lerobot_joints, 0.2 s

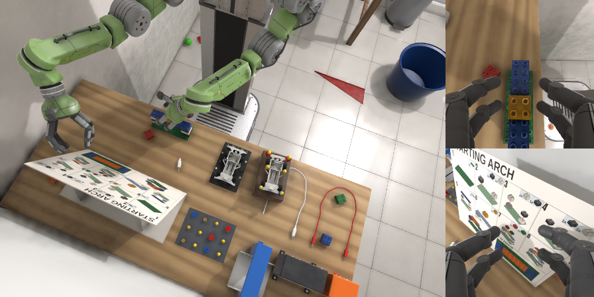R joints 18 -8 85 35 67 -102 72, 642 -232 255, 55 42 -72, 60 -80 0, 50, tips 18 -33 147, 18 33 147, -18 33 147, -18 -33 147. L joints -24 -39 81 59 63 -105 59, 390 -80 100, -1 -54 -84, -100 1 0, 50, tips 18 33 147, 18 -33 147, -18 -33 146, -18 33 146. Torso joints 736. Base. Camera 784 248 1088, -33 -8 -94, -36 93 5
{"right_j1.pos": 18.2, "right_j2.pos": -8.2, "right_j3.pos": 85.3, "right_j4.pos": 35.4, "right_j5.pos": 66.7, "right_j6.pos": -102.3, "right_j7.pos": 72.2, "right_grip.pos": 40, "right_thumb_x.pos": 18.4, "right_thumb_y.pos": -33.2, "right_thumb_z.pos": 146.8, "right_index_x.pos": 18.4, "right_index_y.pos": 32.8, "right_index_z.pos": 146.8, "right_middle_x.pos": -18.4, "right_middle_y.pos": 33.0, "right_middle_z.pos": 146.6, "right_ring_x.pos": -18.4, "right_ring_y.pos": -33.0, "right_ring_z.pos": 146.6, "left_j1.pos": -24.3, "left_j2.pos": -38.8, "left_j3.pos": 80.8, "left_j4.pos": 58.9, "left_j5.pos": 63.0, "left_j6.pos": -104.8, "left_j7.pos": 58.6, "left_grip.pos": 40, "left_thumb_x.pos": 18.3, "left_thumb_y.pos": 33.0, "left_thumb_z.pos": 146.8, "left_index_x.pos": 18.4, "left_index_y.pos": -33.1, "left_index_z.pos": 146.7, "left_middle_x.pos": -18.4, "left_middle_y.pos": -32.6, "left_middle_z.pos": 146.3, "left_ring_x.pos": -18.4, "left_ring_y.pos": 32.6, "left_ring_z.pos": 146.2, "t1.pos": 735.8, "forward.pos": 0.0, "left.pos": 0.0, "turn_left.pos": 0.0}

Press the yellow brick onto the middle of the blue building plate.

{"right_j1.pos": 18.2, "right_j2.pos": -8.2, "right_j3.pos": 85.4, "right_j4.pos": 35.5, "right_j5.pos": 66.7, "right_j6.pos": -102.3, "right_j7.pos": 72.2, "right_grip.pos": 40, "right_thumb_x.pos": 18.4, "right_thumb_y.pos": -32.7, "right_thumb_z.pos": 146.7, "right_index_x.pos": 18.4, "right_index_y.pos": 32.4, "right_index_z.pos": 146.8, "right_middle_x.pos": -18.4, "right_middle_y.pos": 33.1, "right_middle_z.pos": 146.5, "right_ring_x.pos": -18.4, "right_ring_y.pos": -32.4, "right_ring_z.pos": 146.4, "left_j1.pos": -22.9, "left_j2.pos": -41.1, "left_j3.pos": 83.3, "left_j4.pos": 60.5, "left_j5.pos": 66.4, "left_j6.pos": -106.6, "left_j7.pos": 59.1, "left_grip.pos": 40, "left_thumb_x.pos": 18.3, "left_thumb_y.pos": 32.9, "left_thumb_z.pos": 146.8, "left_index_x.pos": 18.4, "left_index_y.pos": -33.2, "left_index_z.pos": 146.6, "left_middle_x.pos": -18.4, "left_middle_y.pos": -32.5, "left_middle_z.pos": 145.8, "left_ring_x.pos": -18.4, "left_ring_y.pos": 32.8, "left_ring_z.pos": 146.3, "t1.pos": 735.8, "forward.pos": 0.0, "left.pos": 0.0, "turn_left.pos": 0.0}
